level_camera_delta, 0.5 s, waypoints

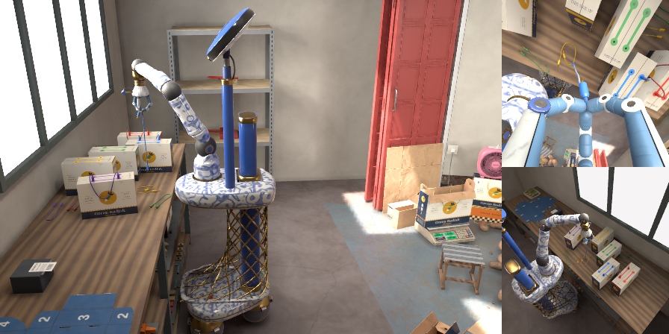R -611 610 2430, -4 100 1, 3 0 100, 2, tips 0 -7 134, 7 6 134, -8 5 130. Base. Camera 1039, 0 36 93, 100 1 0

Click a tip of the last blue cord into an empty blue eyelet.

R487460507507437504498t500504497i495495496m501499500 B500500500
